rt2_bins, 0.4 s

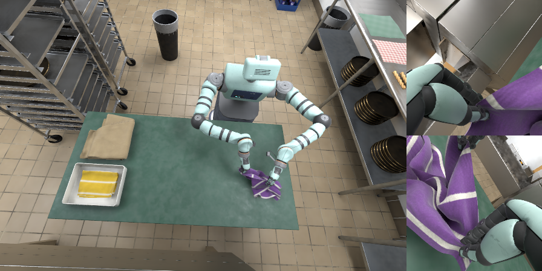R 641 0 87, 10 -4 -99, 95 31 8, 0, tips 12 31 105, 17 40 105, 3 41 105. L 719 137 121, 47 -15 -87, -82 29 -50, 0, tips 13 -33 106, 19 -40 105, 5 -41 107. Base. Camera 955 -280 1147, -43 2 -90, -9 99 7

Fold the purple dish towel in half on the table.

0 119 112 153 120 125 160 255 128 128 128 128 128 128 128 128 128 120 125 140 125 122 140 255 128 128 128 128 128 128 128 128 128 128 128 128
